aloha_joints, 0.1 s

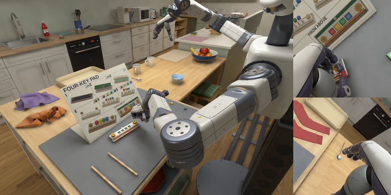R joints 108 29 -76 87 -106 93 -125, 615 -108 402, 0 0 -100, 100 0 0, 96, tips 15 -12 123, 21 106 124, 4 106 125, -13 107 122, -28 104 102. L joints 65 69 -82 118 47 -54 51, 516 278 57, 0 0 -100, -98 17 1, 3, tips 18 -33 107, 19 -58 109, 6 -44 66, -10 -41 59, -22 -41 54. Torso joints 626. Base. Camera 99 828 633, 49 -70 -53, -83 -56 -3
[1.135, 1.210, -1.431, 2.059, 0.820, -0.943, 0.882, 0.03, 0.018, -0.033, 0.107, 0.019, -0.058, 0.109, 0.006, -0.044, 0.066, -0.010, -0.041, 0.059, -0.022, -0.041, 0.054, 1.893, 0.510, -1.335, 1.511, -1.857, 1.624, -2.181, 1.00, 0.015, -0.012, 0.123, 0.021, 0.106, 0.124, 0.004, 0.106, 0.125, -0.013, 0.107, 0.122, -0.028, 0.104, 0.102, 0.626, 0.000, 0.000, 0.000]

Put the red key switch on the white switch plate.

[1.147, 1.248, -1.421, 1.912, 0.972, -0.825, 0.667, 0.00, 0.017, -0.036, 0.106, 0.019, -0.054, 0.107, 0.006, -0.044, 0.066, -0.010, -0.041, 0.059, -0.021, -0.040, 0.054, 1.893, 0.509, -1.335, 1.511, -1.856, 1.625, -2.182, 1.00, 0.015, -0.012, 0.123, 0.021, 0.106, 0.124, 0.004, 0.106, 0.125, -0.013, 0.107, 0.122, -0.028, 0.104, 0.102, 0.626, 0.000, 0.000, 0.000]
